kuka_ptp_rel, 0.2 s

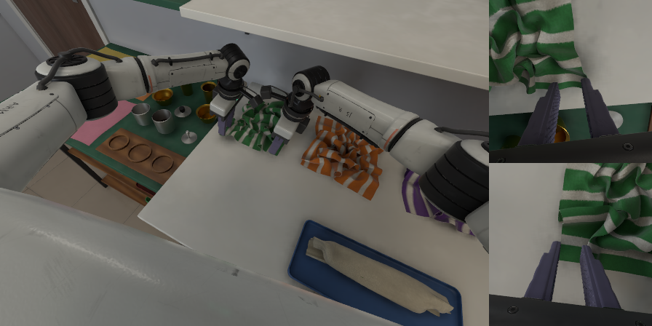R joints 73 -3 -85 47 -103 71 -31, 576 61 820, 10 19 -98, 98 -17 7, 28. L joints 76 26 -89 63 69 -82 -59, 600 243 824, 10 20 -97, -98 17 -7, 30. Torso joints 376. Base. Head 18 55. Camera 139 23 1334, 55 18 -82, 31 -95 0

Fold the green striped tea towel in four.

R: PTP_REL {A1 -0.43, A2 -2.87, A3 1.43, A4 -7.91, A5 2.81, A6 0.88, A7 -6.17}
L: PTP_REL {A1 -0.49, A2 -3.45, A3 0.11, A4 -6.94, A5 1.39, A6 -0.78, A7 -3.48}
L: GRIP(27.4)
